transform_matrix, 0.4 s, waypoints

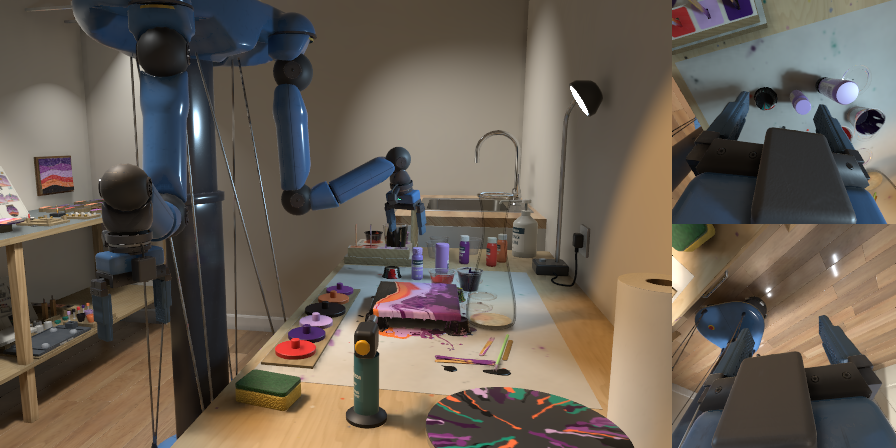R 363 -499 132, 0 0 -100, 1 -100 0, 94. L 314 472 155, -1 27 -96, 100 1 0, 94. Base. Camera 1138 -967 426, -60 78 -15, 79 61 -1
right matrix: 1.000 0.005 0.003 0.363 0.005 -1.000 0.001 -0.499 0.003 -0.001 -1.000 0.132; gripper: 0.094
left matrix: -0.012 1.000 -0.005 0.314 0.962 0.013 0.274 0.472 0.274 -0.002 -0.962 0.155; gripper: 0.094
base: 0.000 0.000 0.000

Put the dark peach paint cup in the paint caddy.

left matrix: 0.175 0.983 0.046 0.438 0.947 -0.181 0.264 0.396 0.268 -0.002 -0.963 0.124
